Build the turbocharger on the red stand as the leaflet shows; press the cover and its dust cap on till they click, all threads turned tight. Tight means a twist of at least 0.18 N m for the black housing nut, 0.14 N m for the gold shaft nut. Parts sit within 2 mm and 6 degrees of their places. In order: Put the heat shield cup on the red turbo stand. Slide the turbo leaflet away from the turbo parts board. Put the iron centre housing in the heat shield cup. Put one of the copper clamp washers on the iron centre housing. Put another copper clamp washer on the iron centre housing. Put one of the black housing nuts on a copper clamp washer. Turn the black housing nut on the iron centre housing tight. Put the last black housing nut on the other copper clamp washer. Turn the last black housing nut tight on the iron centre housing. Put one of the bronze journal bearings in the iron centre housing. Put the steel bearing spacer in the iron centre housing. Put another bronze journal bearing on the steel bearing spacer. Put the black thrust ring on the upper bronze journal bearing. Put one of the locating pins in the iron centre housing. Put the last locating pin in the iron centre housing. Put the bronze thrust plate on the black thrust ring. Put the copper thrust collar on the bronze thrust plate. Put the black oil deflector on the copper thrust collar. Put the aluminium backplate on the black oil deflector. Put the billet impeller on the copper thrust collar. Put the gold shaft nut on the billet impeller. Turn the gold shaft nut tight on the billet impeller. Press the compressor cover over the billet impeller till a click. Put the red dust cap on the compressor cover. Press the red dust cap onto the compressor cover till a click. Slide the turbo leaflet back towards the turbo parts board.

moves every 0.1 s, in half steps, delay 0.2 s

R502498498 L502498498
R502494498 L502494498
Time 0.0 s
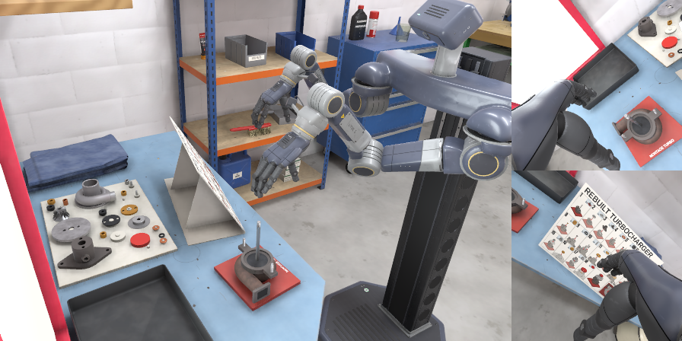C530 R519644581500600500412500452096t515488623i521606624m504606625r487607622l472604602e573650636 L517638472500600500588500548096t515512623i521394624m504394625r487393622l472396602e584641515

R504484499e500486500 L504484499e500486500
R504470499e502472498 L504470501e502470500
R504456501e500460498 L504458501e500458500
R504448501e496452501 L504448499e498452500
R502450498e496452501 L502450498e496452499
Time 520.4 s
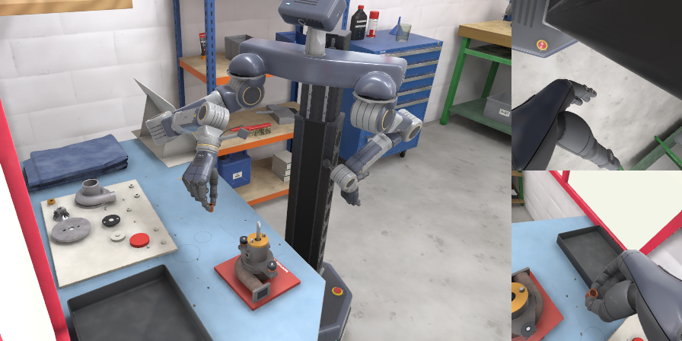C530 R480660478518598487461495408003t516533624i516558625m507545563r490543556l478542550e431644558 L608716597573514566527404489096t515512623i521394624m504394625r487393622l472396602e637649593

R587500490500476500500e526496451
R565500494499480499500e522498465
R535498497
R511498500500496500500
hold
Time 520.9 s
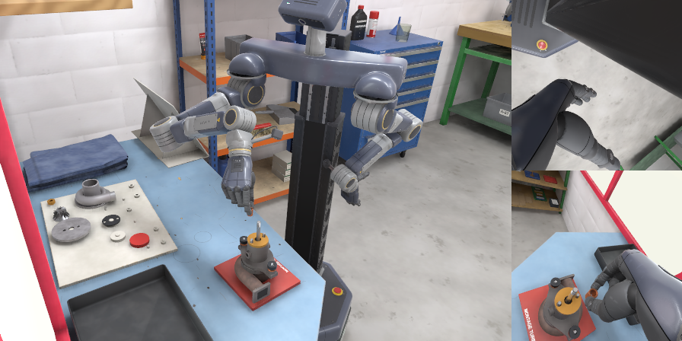C530 R503660474520598491483495402003t516533624i516558625m507545563r490543556l478542550e437642546 L608716597573513566527404489096t515512623i521394624m504394625r487393622l472396602e637649593

hold
R499498501
hold
R507500496501500499500
R519504488503500497500
R522508485
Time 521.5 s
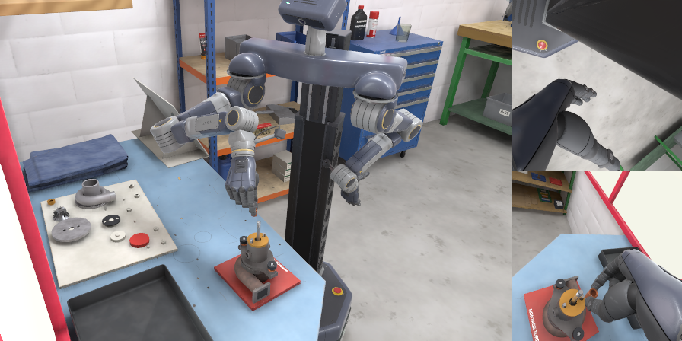C530 R503660474520598492483495402003t516533624i516558625m507545563r490543556l478542550e437642545 L608716597573514567527404489096t515512623i521394624m504394625r487393622l472396602e637649593

R512510492
R503510500
R498508504
R500506503
R501508501
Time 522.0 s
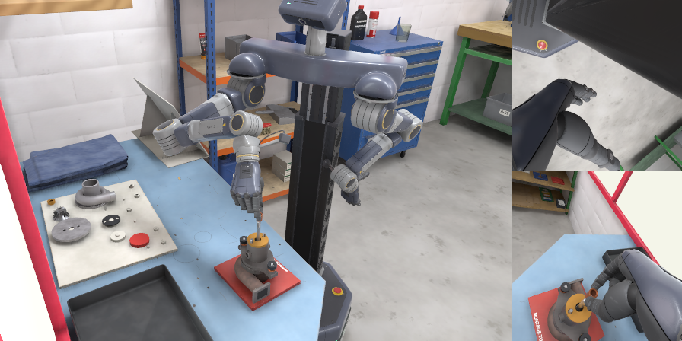C530 R506662472521598493484496401003t516533624i516558625m507545563r490543556l478542550e439643543 L608716597573514567527404489096t515512623i521394624m504394625r487393622l472396602e637649593

R501520501
R499540501
R500552503e498526518
R500556503i502486495e499526520
R501546501e501524516
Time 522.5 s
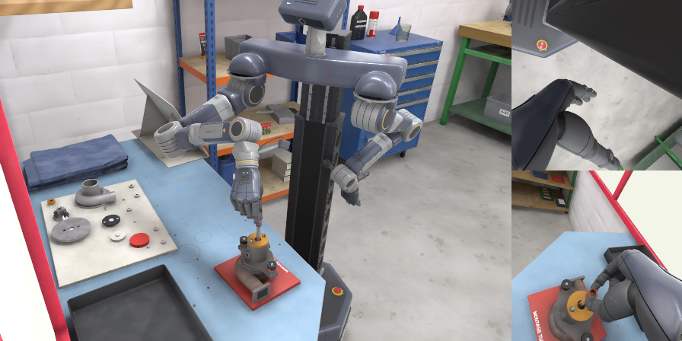C530 R506670472521598493484496401003t516533624i516558625m507545563r490543556l478542550e439648546 L608716597573514567527404489096t515512623i521394624m504394625r487393622l472396602e637649593

R501526501
R500510500
R499506501
R500506503
R501504501
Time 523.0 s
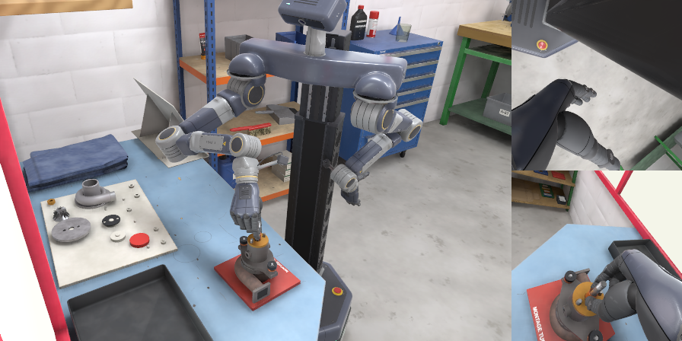C530 R506678472521598493484496401003t516533624i516558625m507545563r490543556l478542550e440652548 L608716597573514567527404489096t515512623i521394624m504394625r487393622l472396602e637649593

hold
hold
hold
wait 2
R499498501
hold
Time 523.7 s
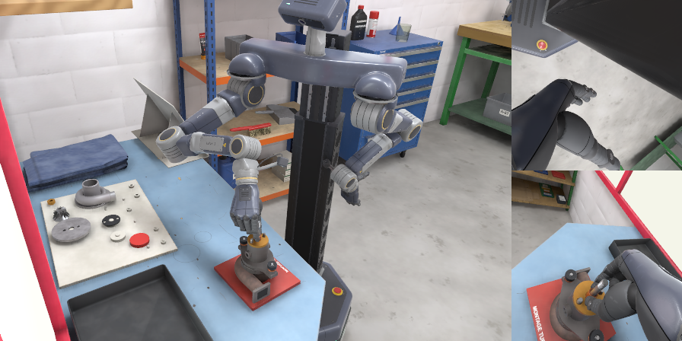C530 R506679472521598493483496401003t516534624i516559625m507545563r490543556l478542550e440652549 L608716597573514567527404489096t515512623i521394624m504394625r487393622l472396602e637649593

R500498503
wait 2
Rt500509498i501492498
Rt500499500i500499500
Rt500498500i500501500
Rt500497500i500502500
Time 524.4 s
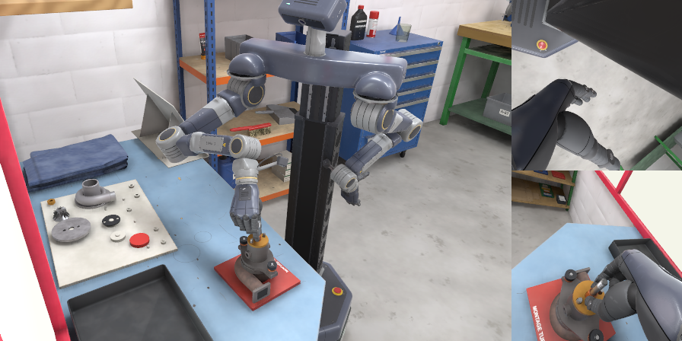C530 R506679472521598493483496401004t516533624i516560626m507545563r490543556l478542550e440652549 L608716597573514567527404489096t515512623i521394624m504394625r487393622l472396602e637649593

Rt500497500i499504500
Rt500493500i499509500m500500502r500499502l500499501
Rt500485500i500516500m500500504r500497503l501498505
Rt499478500i500522500m500499504r500498506l500498504
Rt499480500i500520500m500499507r500499504l501498506
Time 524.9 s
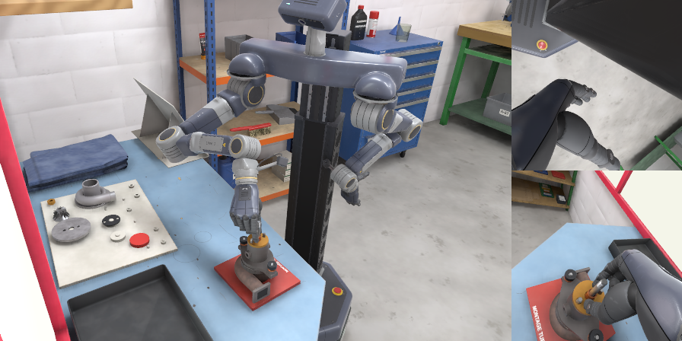C530 R506679472521598493483496401018t516524625i515569626m507545565r490542557l478541552e440652549 L608716597573514567527404489096t515512623i521394624m504394625r487393622l472396602e637649593

Rm500499507
Rr500500502l501499504
Rm500500503r500500502
R494486503r500500502
R481466504r500500502
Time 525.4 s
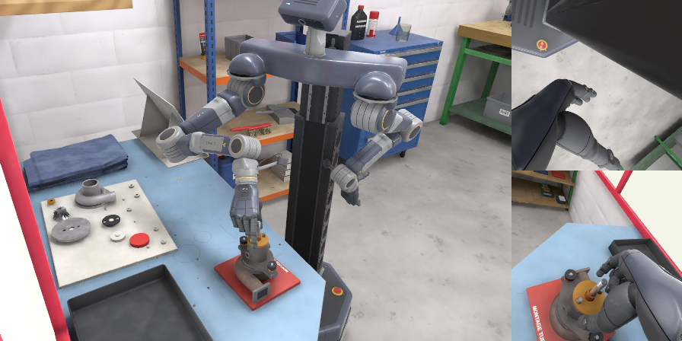C530 R506679472521598493483496401047t515504625i515589626m507543573r490541563l479539559e440652549 L608716597573514567527404489096t515512623i521394624m504394625r487393622l472396602e637649593

R457458507501502499500r500500502
R429460509500502497500r500500502e466482543
R406470508e461488561
R395486508499502496500e467500570
R392498505500502494500e475508570
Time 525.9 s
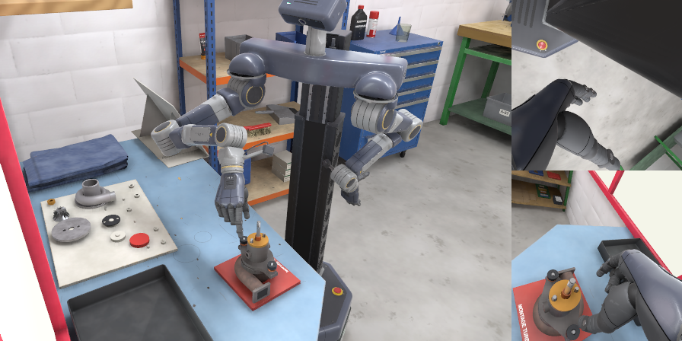C530 R491670473522597492482496402047t515504625i515589626m507544574r490540565l479539559e433648557 L608716597573513567527404489096t515512623i521394624m504394625r487393622l472396602e637649593

R391500504500502494500e482506563
R392498508499504496500e487506559
R393500515499504496500e490506556
R395500522499502496500e494506555
R397500531499502496500e497506552
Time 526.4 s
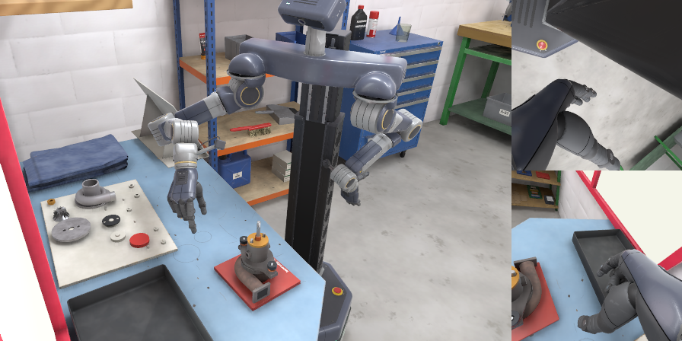C530 R461670475527596491480497402047t515504625i515589626m507544574r490540566l479539559e428650575 L608716597573514567527404489096t515512623i521394624m504394625r487393622l472396602e637649593

R400500539499502496500e498506551
R402498545499504496500e500504550
R404498546500504497500e500502544
R404500549500502497500e502500537
R405504551499502496500e502500534
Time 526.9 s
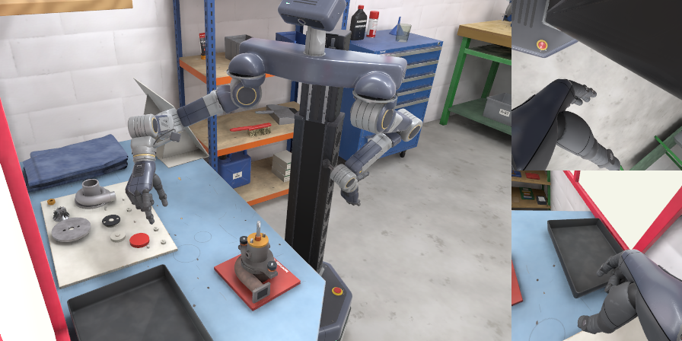C530 R432670486531595489477497403047t515504625i515589626m507544574r490540566l479539559e428651589 L608716598573514567527404489096t515512623i521394624m504394625r487393622l472396602e637649593

R406508552499502496500e502500528
R413518557500502494500e505504526
R422534560500504494500e509508527
R430548563
R438556566500502497500
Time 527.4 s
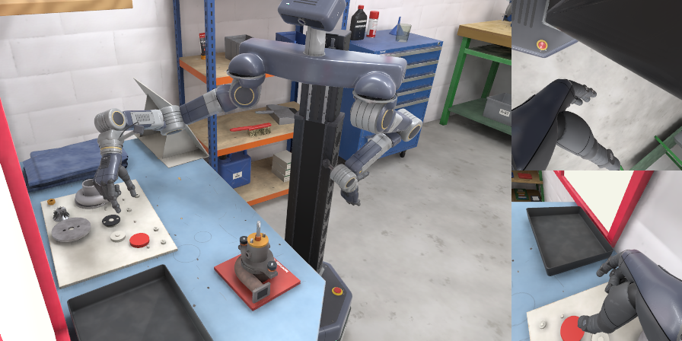C530 R407674501536593488474497403047t515504625i515589626m507544574r490540566l479539559e429652597 L608716598573513567527404489096t515512623i521394624m504394625r487393622l472396602e637649593

R444562566499502496500
R446564565499504496500
R447564566500504497500e508508514
R448566565500502497500e501502507
R451558559500502497500
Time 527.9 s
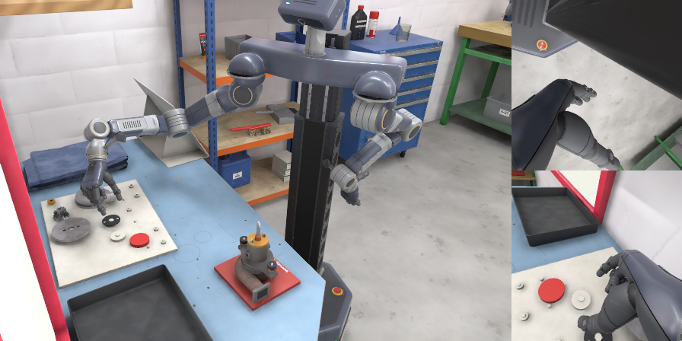C530 R391692519539591486471497404047t515504625i515589626m507544574r490540566l479539559e433657602 L608716598573513567527404489096t515512623i521394624m504394625r487393622l472396602e637649593

R460548548500502497500
R475530532
R491512514
hold
hold
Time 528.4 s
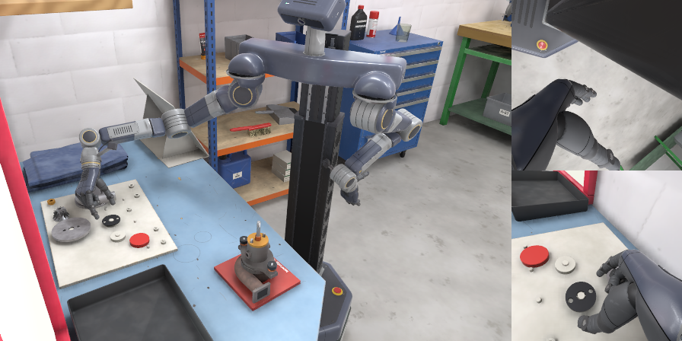C530 R381703530541590485470498405047t515504625i515589626m507544574r490540566l479539559e432657601 L608716598573514567527404489096t515512623i521394624m504394625r487393622l472396602e637649593

hold
hold
R510512496t500503500i500499500
R517526489t501513500i501488500m500500498r500500499l500501499
R519528488t500504500i500497500m499500500r500500501l500501500
R516522491501500499500t500515499i501486499m500500498r500500498l500501499
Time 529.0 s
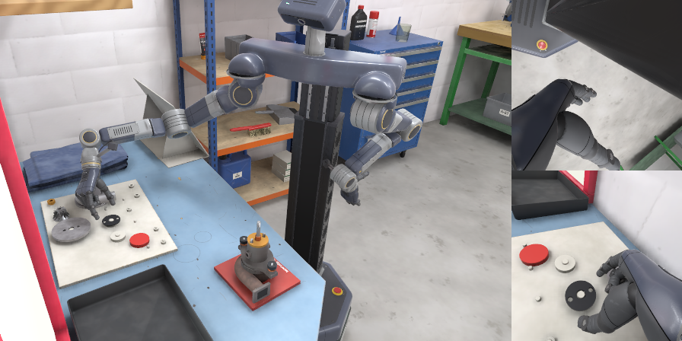C530 R383705530541590485470498405046t515505625i515588626m507544574r490540566l479539559e433659601 L608716598573513566527404489096t515512623i521394624m504394625r487393622l472396602e637649593

R513518493t499494500i499506500m500500502r500500501l500500501
R510514496i500506500
R509510497t500489500i500510500
R504506499i500504499
Rt500498500
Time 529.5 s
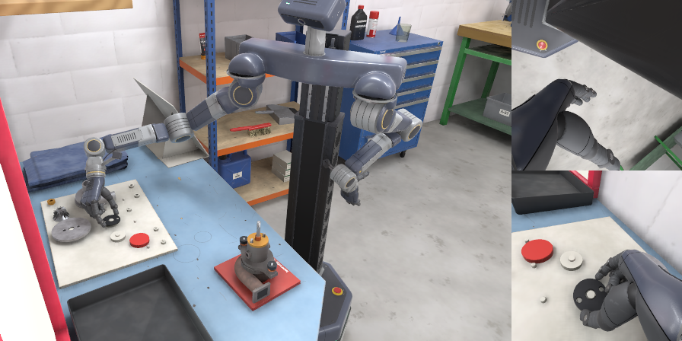C530 R386711528542590486470499405042t515508625i515586626m506543574r490540566l478539559e435662600 L608716598573514566527404489096t515512623i521394624m504394625r487393622l472396602e637649593

hold
Rt500501500i500499500
R503498500i500499500
Rt500503500i500495500
Rt500504500i500494500
Rt500504500i500494500
Rt500504500i500494500
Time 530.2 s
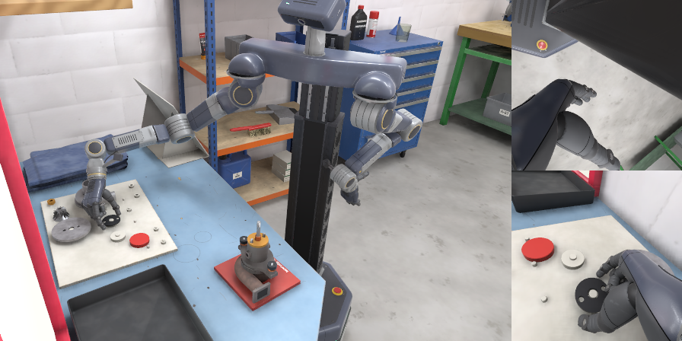C530 R386712528542590486470499405043t515507625i515585625m506544575r490540566l478539560e435662600 L608716598573513567527404489096t515512623i521394624m504394625r487393622l472396602e637649593

Rt500503500i500495500
Rt500503500i500499500
Ri500497500m500500499
Rt501508499i501491499m500500497r500500498l501500498
Rt501513499i502485498r500500497
Rt500514499m500500497l501500497
R501494499t500516498i501485498m500500497r500500497
R503482500m500500497r500500497l500500497
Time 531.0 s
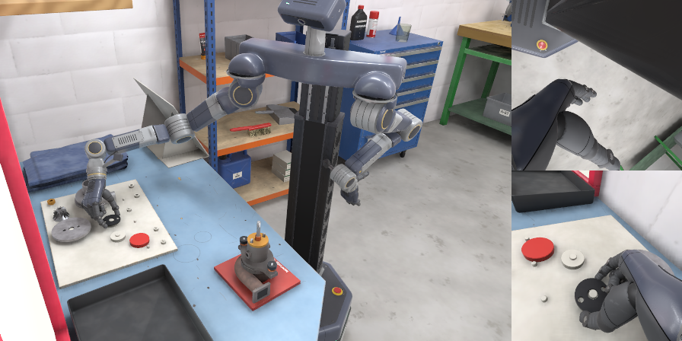C530 R386712528542590486470499405035t515511624i516579625m506544572r490540564l479539557e435662600 L608716598573513567527404489096t515512623i521394624m504394625r487393622l472396602e637649593

R503468497i501485498m500500497
R499452482499498501500t501515499m500500497r500500497l500500498e486478500
R498440460499496501500t502515499m500500497l500501498
R502452432500494500500m500500497r500501497l500501498
R510472408500492500500
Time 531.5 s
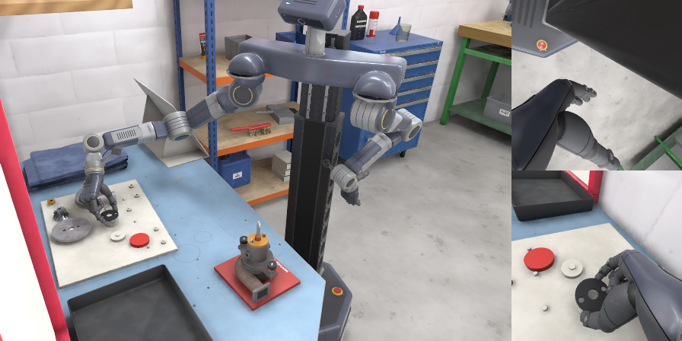C530 R386702523541590486472498404035t515511624i515579625m506544567r491540560l479540554e432658599 L608716598573513566527404489096t515512623i521394624m504394625r487393622l472396602e637649593

R529476405500492500500m500501497r499501498l500501498
R551472414500494500500
R570468429500496500500e500502489
R581466440500496500500r500501499l500501499
R588464450499496501500
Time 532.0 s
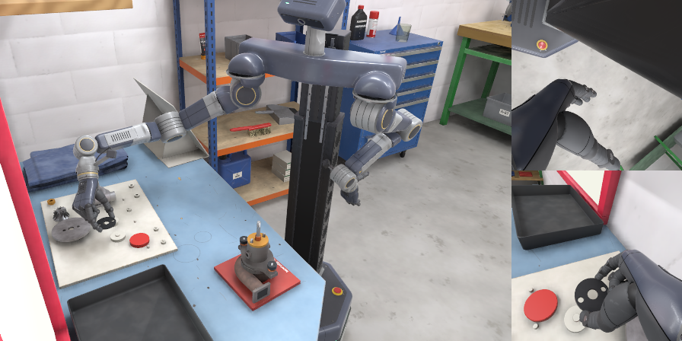C530 R396694499543590489478499402036t515511624i515579625m506545563r490541557l478541551e429655587 L608716597573513567527404489096t515512623i521394624m504394625r487393622l472396602e637649593

R592464455499496501500
R595464463500496500500e504508504
R597466469e501504504
R598466473499498499500e503504503
R598466476
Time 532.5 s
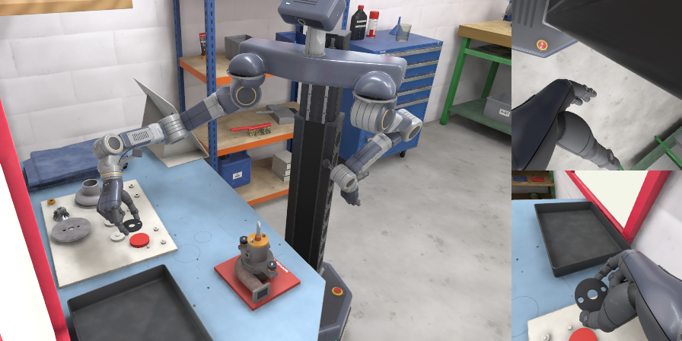C530 R421685488542590491481499402036t515511624i515579625m506545563r490542556l478542551e431657588 L608716597573514567527404489096t515512623i521394624m504394625r487393622l472396602e637649593

R600466478500498500500
R601466479
R601468482e498496483
R601468485e495492477
R602466486499498499500e497490470
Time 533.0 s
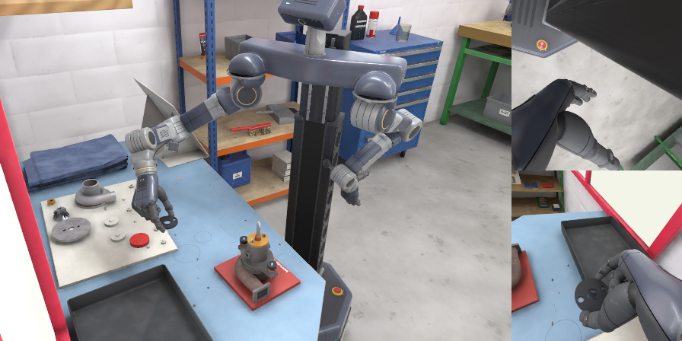C530 R448676481542590491482499402036t515511624i515579625m506545563r490542556l478542551e431658585 L608716597573513567527404489096t515512623i521394624m504394625r487393622l472396602e637649593

R601466485e497488462
R599468486e499486455
R601470488e500484448
R599470486
R595472485
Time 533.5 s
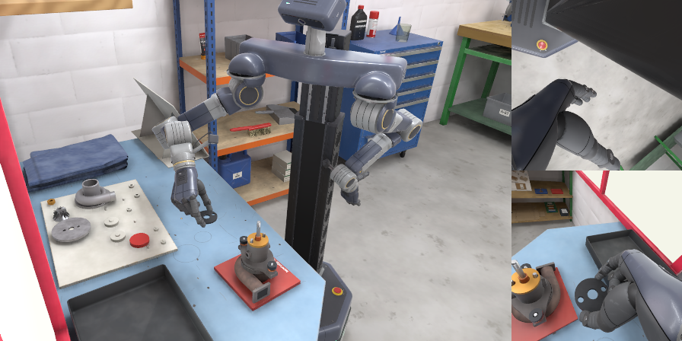C530 R476667477543590491483498401036t515511624i515579625m506545563r490542556l478542551e430654574 L608716597573513566527404489096t515512623i521394624m504394625r487393622l472396602e637649593

R574478483
R552484482
R526490490
R509496497
hold
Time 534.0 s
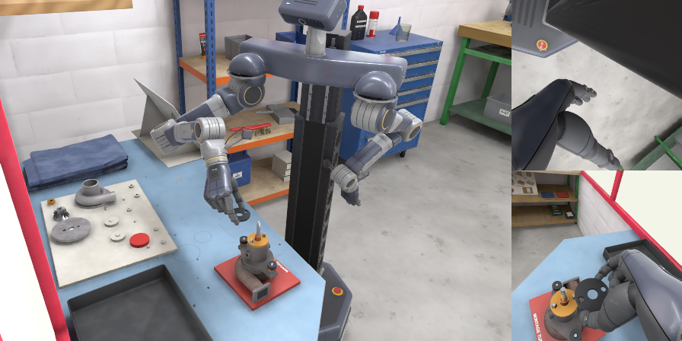C530 R494663473543590491483498401036t516511624i515579625m506545563r490542556l478542551e433651560 L608716597573513567527404489096t515512623i521394624m504394625r487393622l472396602e637649593

hold
R525502501503502500500e502488482
R551506499504502502500
R555508498504500502500
R547508497504500502500
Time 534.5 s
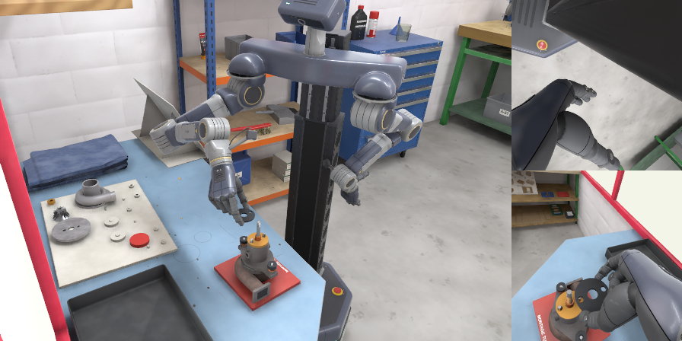C530 R499663472543590492482500402036t516511624i515579625m506545563r490542556l478542551e434649556 L608716597573514567527404489096t515512623i521394624m504394625r487393622l472396602e637649593

R527508499
R508510503
R500514503
R500520503
R501528501
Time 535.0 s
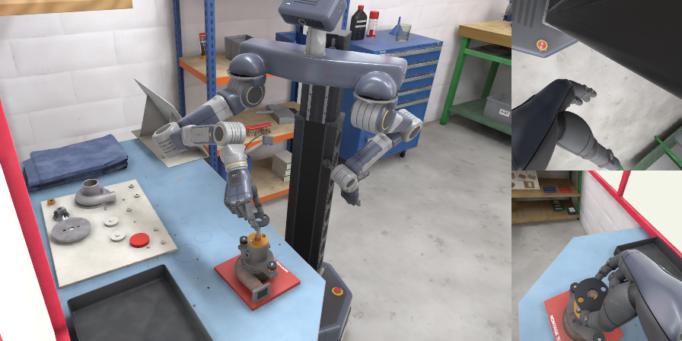C530 R506667472542591494482502402036t516511624i515579625m506545563r490542556l478542551e436650552 L608716597573514567527404489096t515512623i521394624m504394625r487393622l472396602e637649593

R501534501
R500538503e502516514
R500538503
R499526501
R500512500
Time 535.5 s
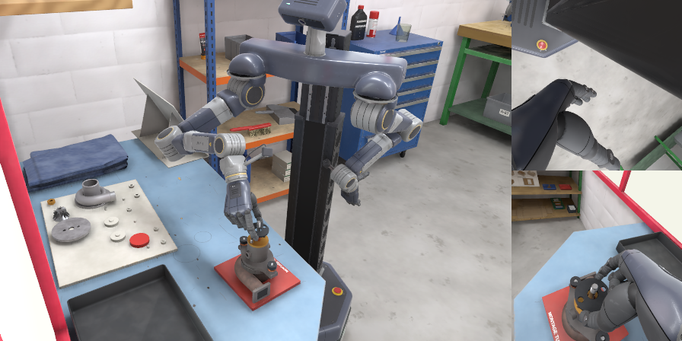C530 R506676472542591494482502402036t516511624i515579625m506545563r490542556l478542551e437655556 L608716597573514567527404489096t515512623i521394624m504394625r487393622l472396602e637649593

R501506501
R501506501
R500506503
R500508503
R501510501
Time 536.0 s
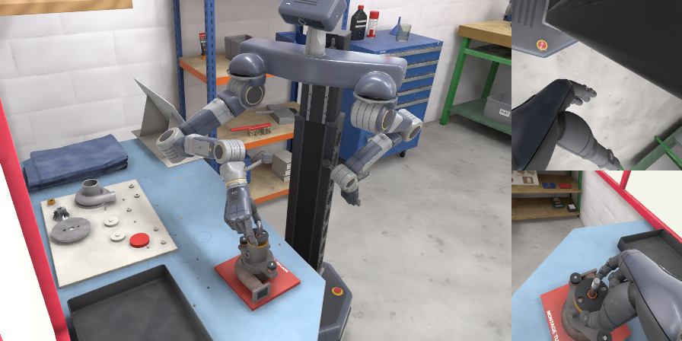C530 R506679472542591494482502402035t516511624i515579625m506545563r490542556l478542551e438657557 L608716597573514567527404489096t515512623i521394624m504394625r487393622l472396602e637649593

R501510501
R500506503
hold
hold
hold
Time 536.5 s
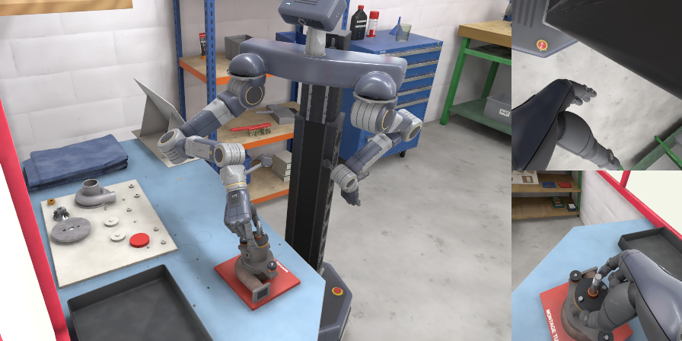C530 R506682472542591494482501402035t516511625i515579625m506545563r490542556l478542551e438658558 L608716597573514567527404489096t515512623i521394624m504394625r487393622l472396602e637649593

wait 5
Rt499515498r500501499
hold
Rt500510499i501489499r500501500
Rt500503500i500497500r500500501
Rt501499500i500501500r500499501
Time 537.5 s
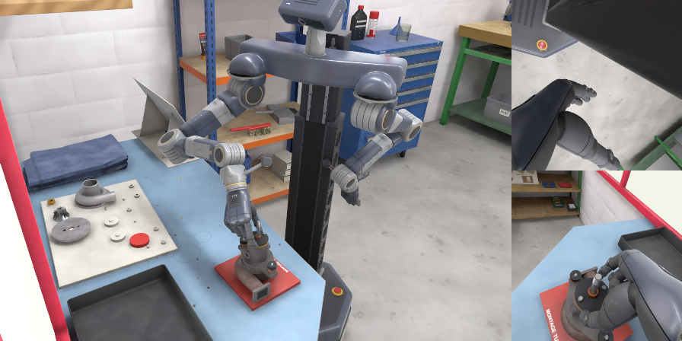C530 R506682472542591494482502402035t515512624i515579625m506545563r490543556l478542551e438658558 L608716597573514567527404489096t515512623i521394624m504394625r487393622l472396602e637649593

Rt500498500i500502500r500499500
Rt500497500i500503500
Rt500496500i500505500m500500501l500500501
Rt500494500i500508500m500499505r500499502l500499501
Rt500496500i500506500m500500506r500499506l501498505
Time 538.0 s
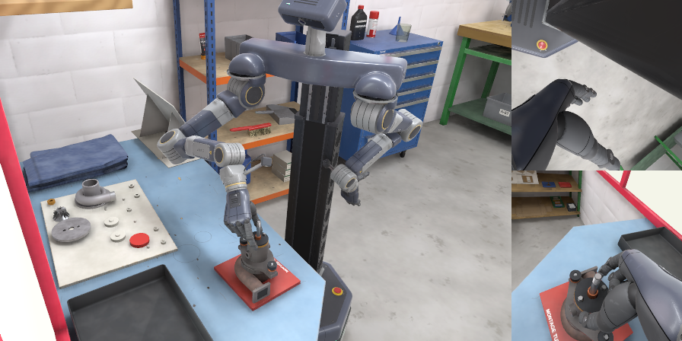C530 R506682472542591494482502402040t516509624i515582625m506545563r490542556l478542551e438658558 L608716597573514567527404489096t515512623i521394624m504394625r487393622l472396602e637649593

Rm500500506r500499505l501497505
Rt499500500m500500506l501498505
R500494500m500499505r500500502l500499504
R494480503r500500502l500500503
R483464505
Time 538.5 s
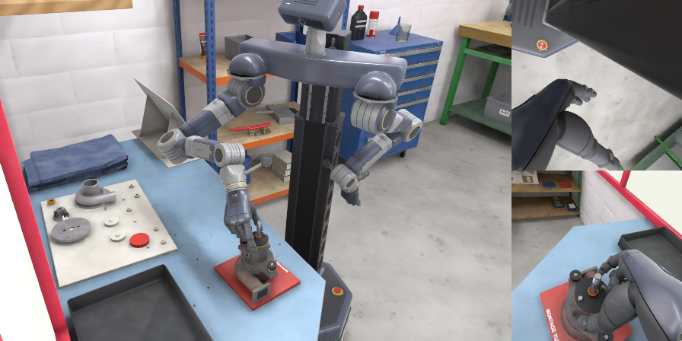C530 R506681472542591494482502402047t515504624i515589625m506544572r490541562l479539557e438658558 L608716597573514567527404489096t515512623i521394624m504394625r487393622l472396602e637649593

R466448507m500500501r500500502e479470506
R456438511r500500502e473460509
R466428513
R480426511r500500502
R487438507
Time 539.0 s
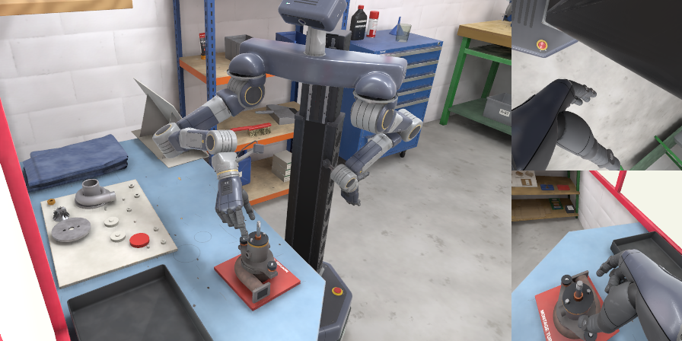C530 R498669474542591494482501402047t515504624i515589625m506543574r490541565l478539559e433650559 L608716597573513567527404489096t515512623i521394624m504394625r487393622l472396602e637649593

R491456505
R496478504
hold
hold
hold
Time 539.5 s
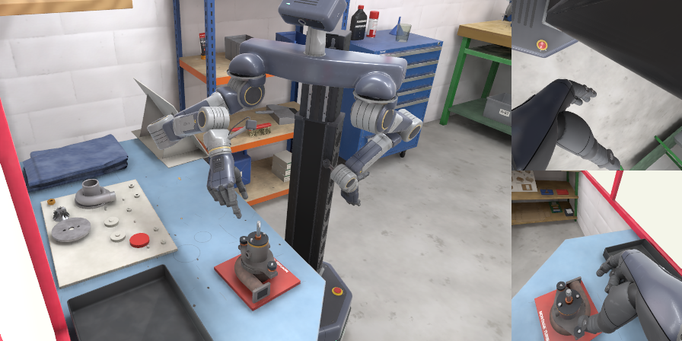C530 R495657475542591494482502402047t515504624i515589625m506543574r490541566l478539559e431645557 L608716597573513567527404489096t515512623i521394624m504394625r487393622l472396602e637649593

hold
hold
R501500501
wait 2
Ri500501500
Rt500494500i500508498m499502506r500499501
Rt500480497i502522493m498515526r499502517l501497506
Rt500468489i504533486m497550540r497526542l499508531
Rt500468484i505531485m498572530r495568543l494544545
Rt498479486i504520488m500567509r496582522l488581522
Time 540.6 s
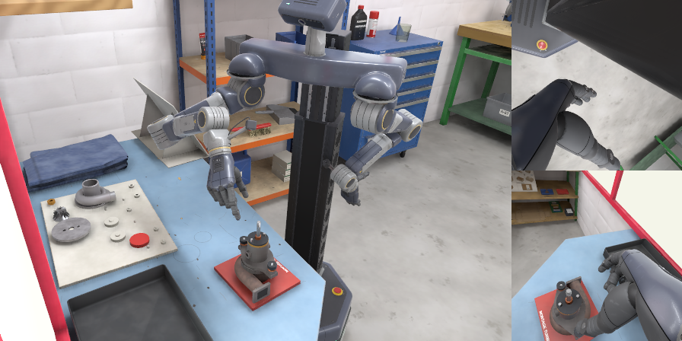C530 R495657475542591494482502402083t515486622i517610619m504558602r489543586l479536569e431645557 L608716597573514567527404489096t515512623i521394624m504394625r487393622l472396602e637649593

Rt500490492m501539495r501560499l491574498
Rt501495496m500519493l497542482
Rt501498497r502512493l501513489
R493502504501500501500t501504503i500495505m500497504r500500502l503498502
R461512514501500504500t500511508i500489509m500496504r500499503l502498502e489500529
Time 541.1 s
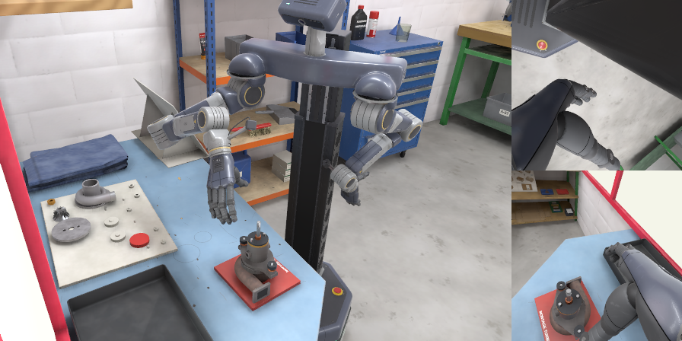C530 R495657475542591494482502402096t515464607i521630607m504629609r488625607l469621589e431645557 L608716597573514567527404489096t515512623i521394624m504394625r487393622l472396602e637649593

R429524523501502507500t500510508i500494505m500495504l502497504e481508559
R411528528500502508500t500504503i500494505m500495504r500496504l501498502e484516570
R408530531501502510500i500497502m500495504r500495504e489520570
R407530530501502510500t500499499l500499501e492516568
R407530530503502509500t500501500e495512565
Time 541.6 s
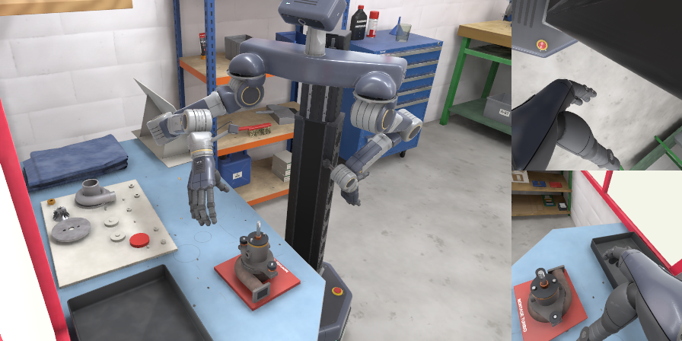C530 R476663481536593494481501402096t515473614i521620616m504621616r488622612l472616593e428648572 L608716598573513567527404489096t515512623i521394624m504394625r487393622l472396602e637649593

R407530530504504510500e498510559
R407530530502504511500t500503502i500497502m500498501e501510554
R409530528501502510500t500501501i500501500m500499500e504510551
R409530528501502510500i500501500m500500499e504508545
R409530528501502510500m500501500e506506538
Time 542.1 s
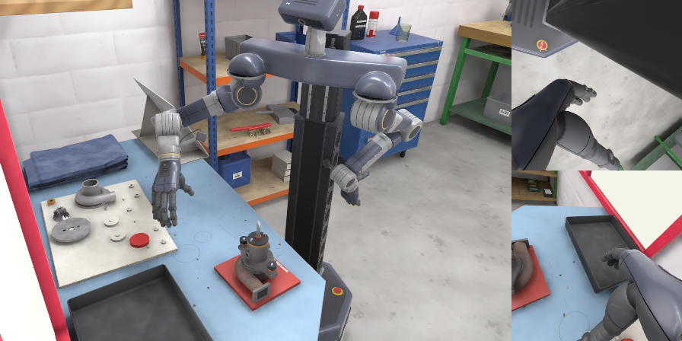C530 R449672489527596495478501402096t515475616i521617617m504618618r488620614l472616593e428652588 L608716598573514567527404489096t515512623i521394624m504394625r487393622l472396602e637649593

R409530528501502510500m500501500e505502534
R409530528502502511500
R407532530502502511500
R407530530501504510500
R409530528501504510500
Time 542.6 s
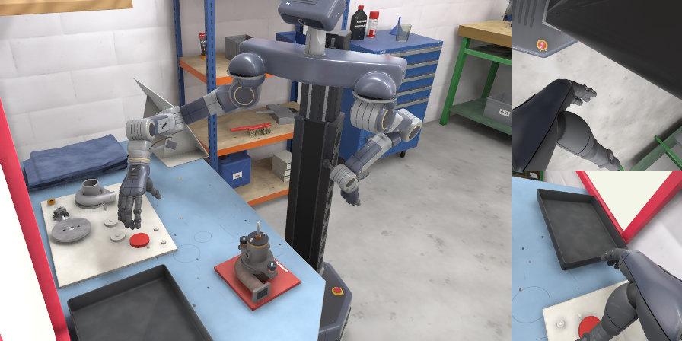C530 R422681497518598497477501403096t515475616i521619617m504620617r488620614l472616593e429653597 L608716598573514567527404489096t515512623i521394624m504394625r487393622l472396602e637649593

R409530528501502510500e498494510
R409530528501502510500
R409530528502502511500
R409530528502502511500
R407528527501504510500e493490490
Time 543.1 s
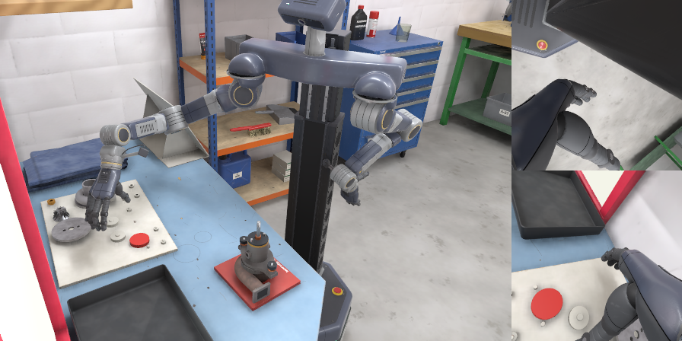C530 R396690505509600498474500403096t515475616i521619617m504620617r488620614l472616593e430653599 L608716598573514567527404489096t515512623i521394624m504394625r487393622l472396602e637649593

R409530528501504510500
R409530528502502511500
R410530527502502511500
R419526524501502510500
R436520522500502508500
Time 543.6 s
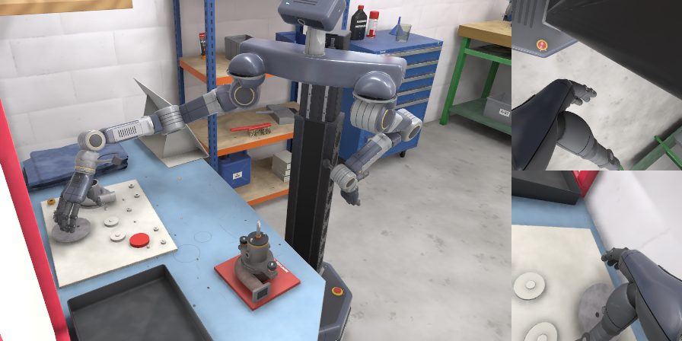C530 R369699512500600500472500404096t515475616i521619617m504620617r488620614l472616593e427651593 L608716598573513567527404489096t515512623i521394624m504394625r487393622l472396602e637649593

R466510513
hold
hold
hold
hold
